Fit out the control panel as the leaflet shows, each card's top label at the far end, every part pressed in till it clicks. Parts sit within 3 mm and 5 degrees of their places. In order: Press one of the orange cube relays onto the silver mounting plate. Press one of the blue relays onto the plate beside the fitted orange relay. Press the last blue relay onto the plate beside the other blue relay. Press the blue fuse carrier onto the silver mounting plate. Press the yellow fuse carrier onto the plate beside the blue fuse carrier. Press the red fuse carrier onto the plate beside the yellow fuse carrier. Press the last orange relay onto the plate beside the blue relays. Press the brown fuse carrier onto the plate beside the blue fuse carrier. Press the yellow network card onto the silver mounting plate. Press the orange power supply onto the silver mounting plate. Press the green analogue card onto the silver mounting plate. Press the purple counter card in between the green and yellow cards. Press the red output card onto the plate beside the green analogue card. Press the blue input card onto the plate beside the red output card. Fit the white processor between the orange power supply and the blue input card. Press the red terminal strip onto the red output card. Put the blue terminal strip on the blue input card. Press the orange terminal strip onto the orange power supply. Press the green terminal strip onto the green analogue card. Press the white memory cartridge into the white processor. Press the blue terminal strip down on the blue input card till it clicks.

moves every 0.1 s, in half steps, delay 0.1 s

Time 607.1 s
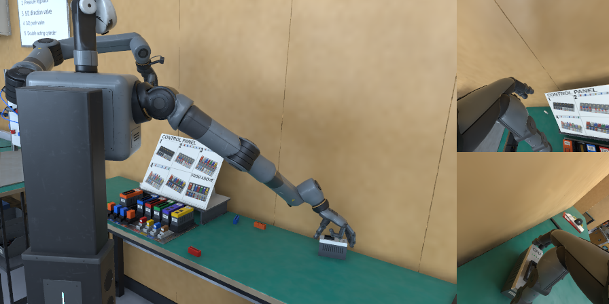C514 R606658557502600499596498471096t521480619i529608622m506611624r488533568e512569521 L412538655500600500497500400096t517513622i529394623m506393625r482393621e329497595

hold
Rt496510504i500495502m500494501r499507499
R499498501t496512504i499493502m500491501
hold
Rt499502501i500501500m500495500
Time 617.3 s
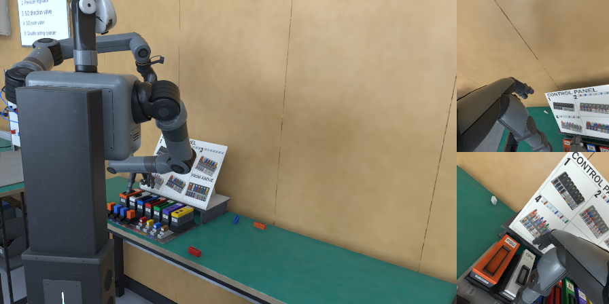C514 R403645642503600501559498581096t520479619i530611622m506610624r488533568e459588566 L412537655500600500497500400096t517513622i529394623m506393625r482393621e329497595

Rt497511504i499493503m500494501r499507499
R506500495t497516505i499488503m500488500
R512500486t497517504i499486502m500486500
R524498470i499490500m500489500
R537498452500502500500t500510500i499493499m500488500
R553498431t500511500i499492499m500488500
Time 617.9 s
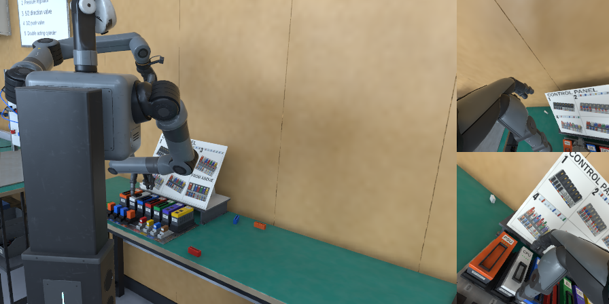C514 R405645639503600501559498581082t517497624i528594625m506596624r487540567e463589564 L411538655500600500497500400096t517513622i529394623m506393625r482393621e329497595

R565498414t500510500i499489500m500488500e581508440
R574498403t500511500i499489500m500488500e589500431
R577496401500502500500t500511500i499488500m500488500e587494424
R577498401t500510500i499494500m500495500e583486419
R577498401t500508500i500495500m500496500e582476418
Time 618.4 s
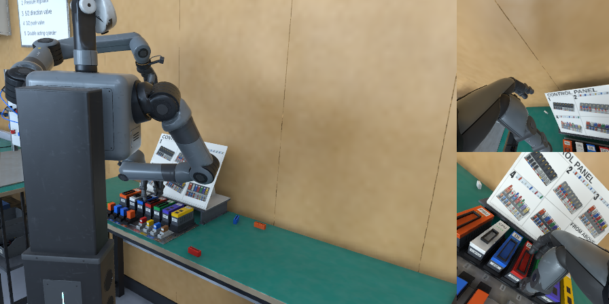C514 R423644616502600502560497580049t517513624i526579625m506577625r487540567e484590547 L412537655500600500497500400096t517513622i529394623m506393625r482393621e329497595

R577498401t500502500i500496500e581464416
R578498399500502500500t500499500i500499500m500499500e576452418
R577498398t500505499i500496499m500496499r500500499e572440419
R578498399t500502500i500499500m500499500r500500501e566426422
R577502401501502499500t500505499i500497499m500498499r500500499e559416428
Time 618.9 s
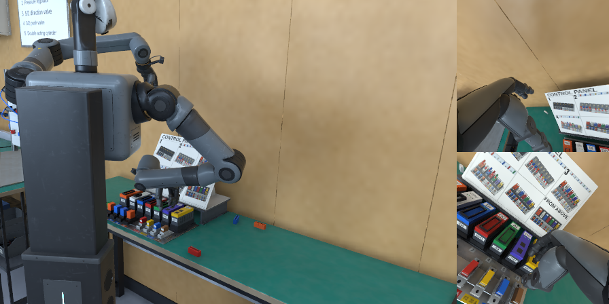C514 R444643589502600502561497579037t517519624i526573625m506573624r487540566e505579524 L412538655500600500497500400096t517513622i529394623m506393625r482393621e329497595

R575506402t500499500i500501500m500501500r500500501e553408437
R574514403t500499500e543408446
R573524405500502500500e533414459
R567540413
R558554427
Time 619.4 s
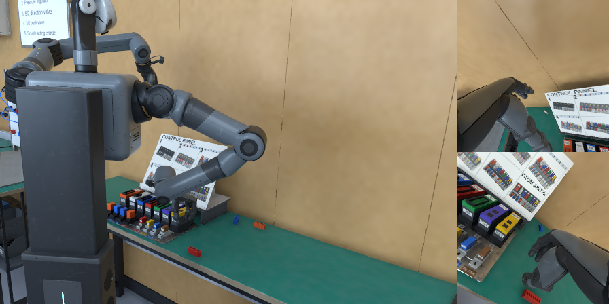C514 R466647561503600504561496579035t517521623i526572624m506572624r487540567e519552507 L412538655500600500497500400096t517513622i529394623m506393625r482393621e329497595

R541558448
R525554465
R512538483
R504524493
R500510500
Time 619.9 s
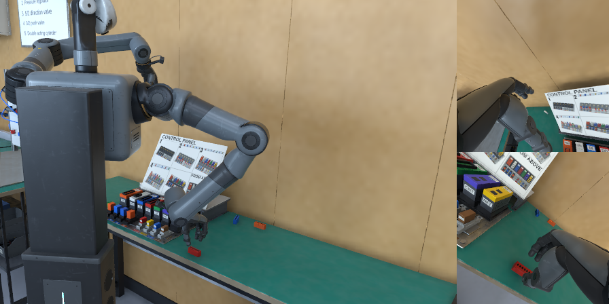C514 R474660551502600504561496579035t517521623i526573624m506572624r487540567e518553504 L412537655500600500497500400096t517513622i529394623m506393625r482393621e329497595

hold
hold
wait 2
R501506501t500505500i500496500m500496500
R503516503
R503526503i500496500m500496500
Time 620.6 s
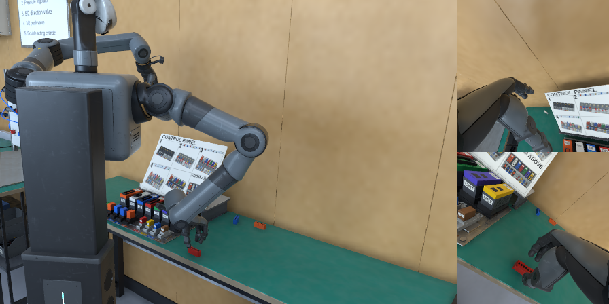C514 R474662551503600504561496579033t517522623i526572624m506571624r487540567e518554503 L412537655500600500497500400096t517513622i529394623m506393625r482393621e329497595

R503530503t500504500i500496500m500496500
R501526501t500504500i500496500m500496500
R500520500i500496500m500496500e496514507
Rt500504500i500496500m500496500
Rt500504500i500496500m500496500
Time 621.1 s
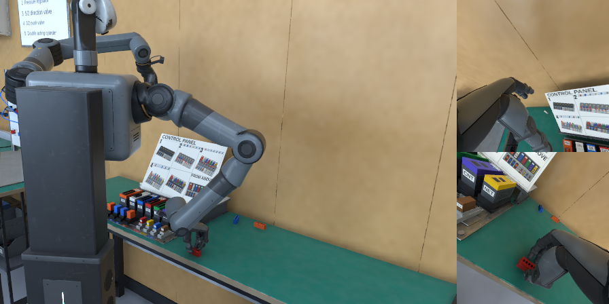C514 R475668551503600504562496579020t517529623i525565624m506564624r487540567e516559504 L412537655500600500497500400096t517513622i529394623m506393625r482393621e329497595

R500500500t500504500i500496500m500496500
Rt500504500i500496500m500496500
Rt500505498i500498499m500498499r500500499
Rt502519493i499492497m500493496r500500497
Rt504531486i499486494m500487493
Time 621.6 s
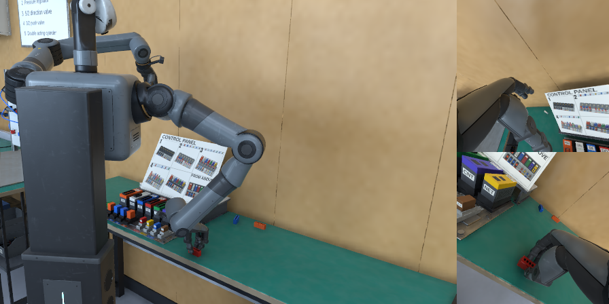C514 R475669551503600504562496579013t517532623i525561624m506561624r487540567e516559504 L412537655500600500497500400096t517513622i529394623m506393625r482393621e329497595

R500494500t504533484i499484493m500485492r500500497
R499484501t504532485i499483493m500484492r500500497
R494466505500496500500r500500497
R490448515500490500500r500500497
R476436533500480500500r500500497
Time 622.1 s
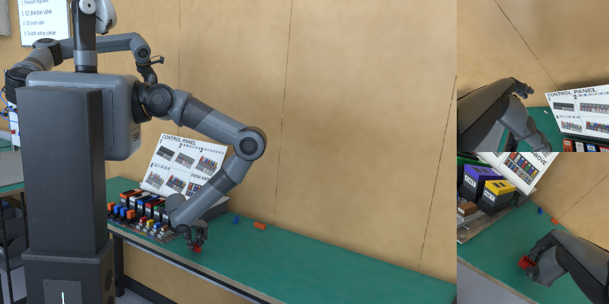C514 R474664552502600503560496580010t517534623i525561624m506560624r487540562e517556504 L412537655500600500497500400096t517513622i529394623m506393625r482393621e329497595

R464430553500470500500
R452436569499458501500r500501497
R441448580499448501500
R433460590500442500500e507494551
R432470594500440500500r500501499
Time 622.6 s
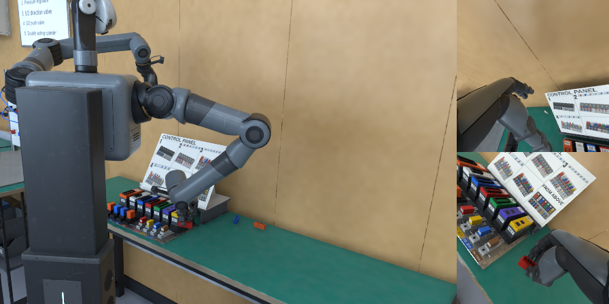C514 R462647569502600503527497596010t517534623i525561624m506560624r487541558e521548511 L412537655500600500497500400096t517513622i529394623m506393625r482393621e329497595

R432478594500438503500
R433482595500438503500
R432484597500438503500
R430486595500438503500
R430488595501440504500e481504597
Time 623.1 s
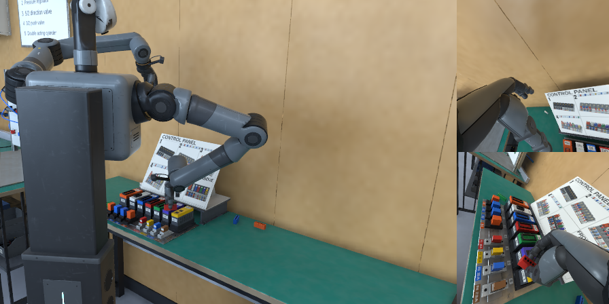C514 R443642594500600502471498596010t517534623i525561624m506560624r487542557e520551528 L412537655500600500497500400096t517513622i529394623m506393625r482393621e329497595

R432490597503440503500
R435494594501442501500
R439498584501446501500
R451506568501458501500
R467512550501470501500
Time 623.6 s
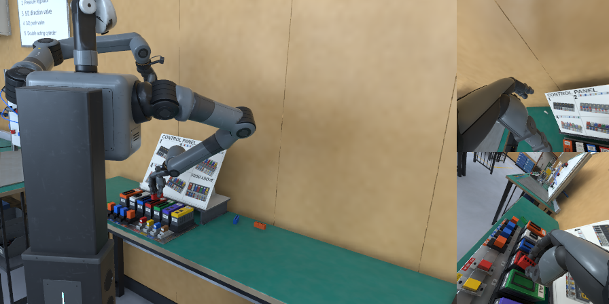C514 R426640619497600503426496567010t517534623i525561624m506560624r487542557e512550556 L412538655500600500497500400096t517513622i529394623m506393625r482393621e329497595

R482514528501482501500
R493510512501492501500
R497506503500496500500
hold
hold
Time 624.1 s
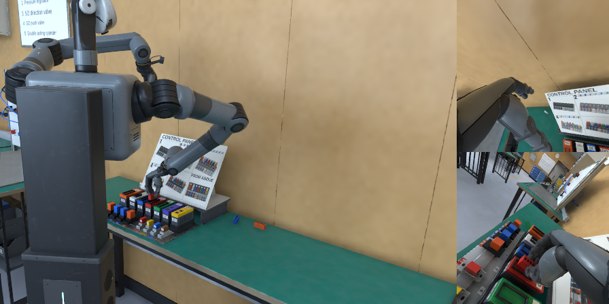C514 R422643624497600502418496557010t517534623i525561624m506560624r487542557e505547567 L412537655500600500497500400096t517513622i529394623m506393625r482393621e329497595

R500500500
hold
hold
R500506497504498502500
R499512493507496502500
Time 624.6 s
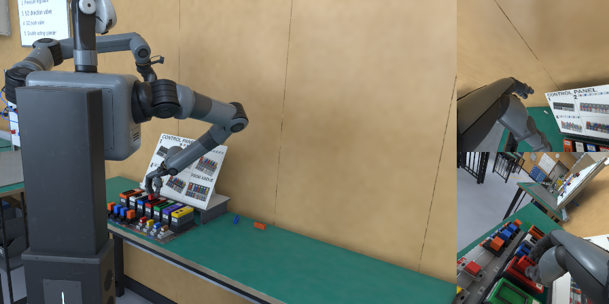C514 R422643624497600503418496557010t517534623i525561624m506560624r487542557e505547567 L412537655500600500497500400096t517513622i529394623m506393625r482393621e329497595

R499516493
R499518499
R499522501
R500526500
R501522499
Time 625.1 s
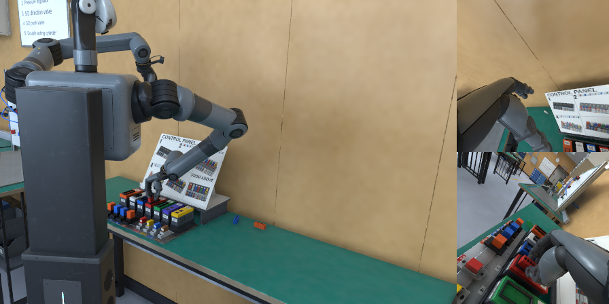C514 R422647624496600506417493556010t517534623i525560624m506560624r487542557e505552565 L412537655500600500497500400096t517513622i529394623m506393625r482393621e329497595

hold
hold
hold
hold
hold
R501508501
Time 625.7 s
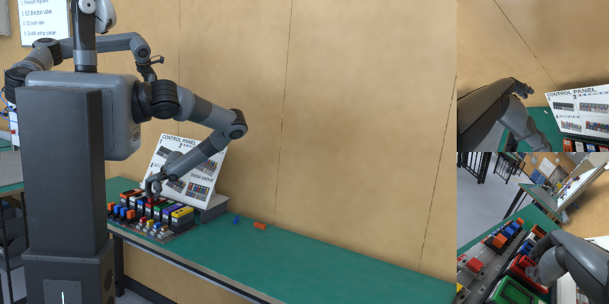C514 R422648623496600506417493556010t516534622i525560624m506560623r487542557e505553565 L412537654500600500497500400096t517513622i529394623m506393625r482393621e329497595

R501498501
R501496501
hold
hold
hold
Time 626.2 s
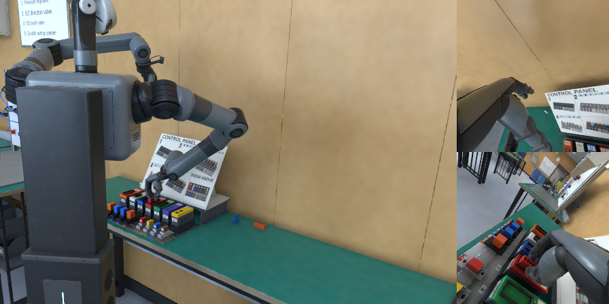C514 R422647623496600505417494556010t517534623i525561624m506560624r487542557e505552565 L412538655500600500497500400096t517513622i529394623m506393625r482393621e329497595

R499502501t503525490i499488496m500488495
R499506501t501509498i500496499m500496499
Rt500499500i500501500m500501500
R500504500t500499500i500501500m500501500
R500502500t500499500i500502500m500502500
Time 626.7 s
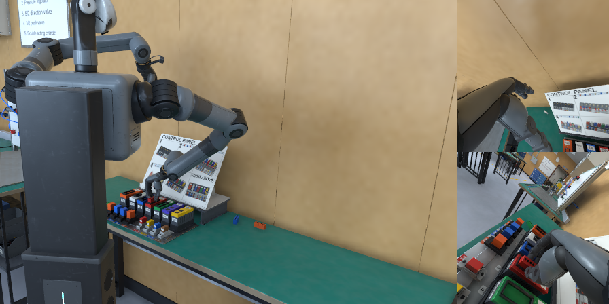C514 R422647623496600506417493556013t516532623i525562624m506562624r487542557e505552565 L412537655500600500497500400096t517513622i529394623m506393625r482393621e329497595

R500496500t500498500i500502500m500502500
R501484499t500494500i501506500m500506500r500499502
R501472499t500488500i501510500m500509500r500499505
R500470500t500490500i501508500m500508500r500499505
R500470500t500495500r500499506
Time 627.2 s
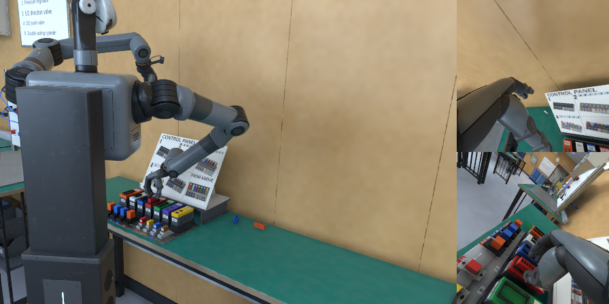C514 R422643623496600505417493556030t516523623i526570624m506569624r487541560e506550565 L412537655500600500497500400096t517513622i529394623m506393625r482393621e329497595

R500478500m500502500r500499505
R500488500
R500496500r500500502
hold
hold
hold
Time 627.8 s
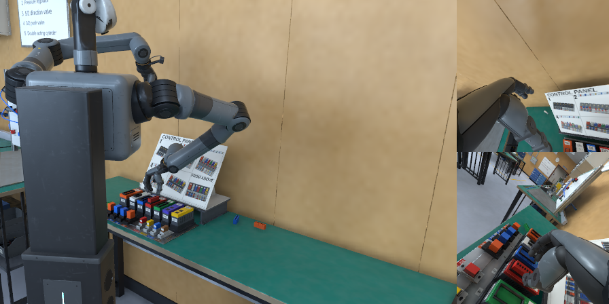C514 R422639623496600505417494556036t516521623i526573624m506573624r487540566e507546565 L412537655500600500497500400096t517513622i529394623m506393625r482393621e329497595

Rt500499501i500502501
Rt500492502i501510503m500492496
Rt500480501i502519502m500479480
Rt501473499i503525499m500472461
Rt501475497i502522497m500481461
Rm500493477
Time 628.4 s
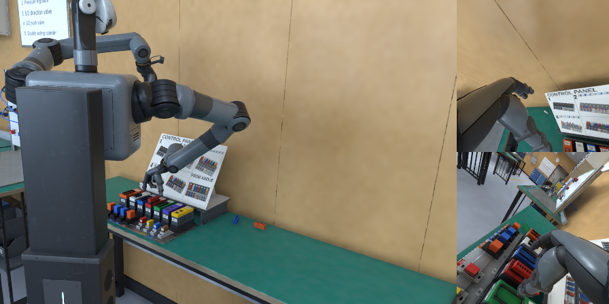C514 R422639624496600505417494556057t517498624i528597626m506546594r487540566e507546566 L412537655500600500497500400096t517513622i529394623m506393625r482393621e329497595

Rm500498491
Rm500500495
Rm500501496
R503500497500502500500t500505501i499491501m500501497
R509500495500504500500t500510501i499485501
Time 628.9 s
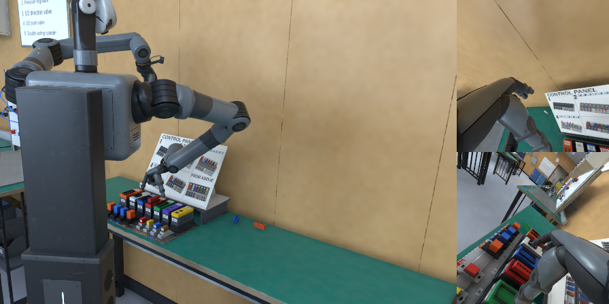C514 R422639623496600505418494556068t517488622i529603624m506544576r487540566e507546565 L412537655500600500497500400096t517513622i529394623m506393625r482393621e329497595

R524500488500508500500t500511501i499487500
R542500480499516501500i500495500
R563500468497524500500t500506500i500498500
R582502456497532500500t500506501i500495501m500500499
R596502451497538500500t500503500i500499500m500500499e543494400
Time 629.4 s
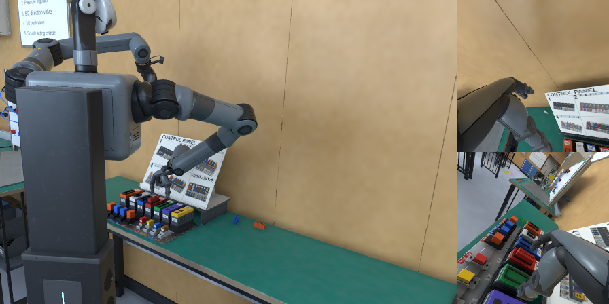C514 R433639618497600505427494568050t517501623i527590625m506544575r487540566e513547556 L412538655500600500497500400096t517513622i529394623m506393625r482393621e329497595

R604504447497542500500m500500501e537484397
R606504447497544500500t499500500m500500501e529478399
R611506449497544500500e522472403
R613504454497546500500e514466416
R616504466497548500500
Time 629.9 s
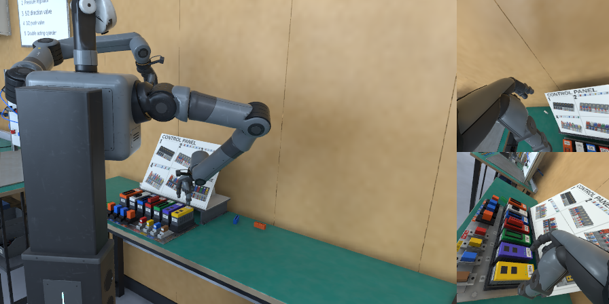C514 R462640604498600503459496591047t517503624i527589625m506544575r487540566e522542529 L412537655500600500497500400096t517513622i529394623m506393625r482393621e329497595

R617506481497548500500
R619508501496550498500
R615506524496550498500
R609506546499550499500
R600512563499548499500
